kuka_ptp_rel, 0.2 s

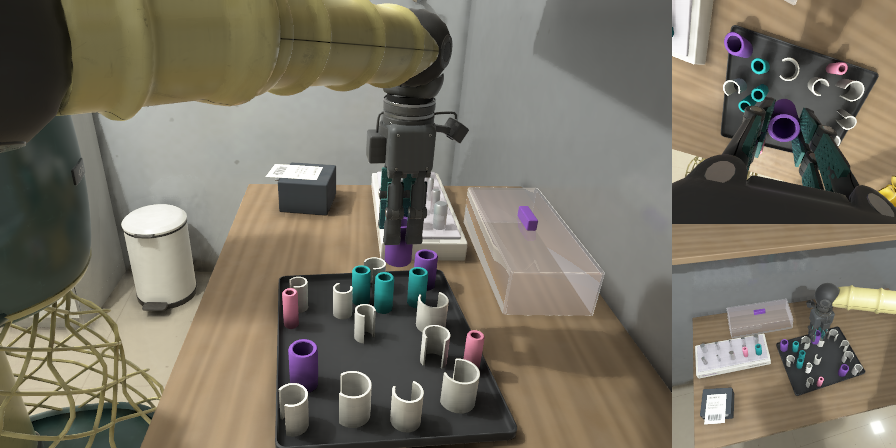R joints 127 53 56 111 110 81 -125, 684 -280 190, -1 0 -100, -10 -100 0, 34. Torso joints 555. Base. Camera 489 -894 526, 15 87 -47, 99 -17 0

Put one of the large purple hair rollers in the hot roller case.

PTP_REL {A1 -1.93, A2 -5.21, A3 1.10, A4 -3.36, A5 1.33, A6 -1.46, A7 1.27}
GRIP(24.6)
